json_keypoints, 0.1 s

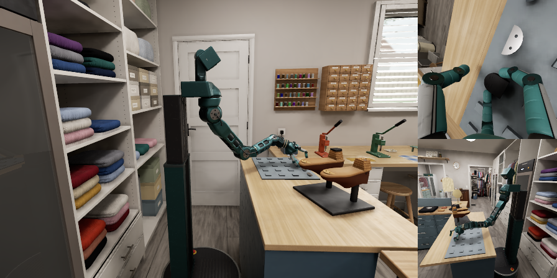R 676 229 956, 55 -9 -83, -82 13 -56, 60, tips 0 -47 153, 29 17 153, -30 17 153. Base. Camera 161 -1211 1433, -7 98 -21, 100 7 -2
{"arm": {"points": [609.6, 239.8, 1055.7, 708.7, 224.0, 978.8, 643.4, 234.2, 934.0], "thumb": [0.0, -46.7, 152.9], "index": [29.3, 16.9, 152.7], "middle": [-29.6, 17.1, 153.0]}, "base": [0.0, 0.0, 0.000]}

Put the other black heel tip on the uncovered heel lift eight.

{"arm": {"points": [609.7, 239.9, 1056.0, 701.8, 225.3, 974.2, 650.6, 233.3, 939.1], "thumb": [0.0, -46.5, 152.9], "index": [25.0, 14.5, 152.6], "middle": [-25.1, 14.6, 153.0]}}
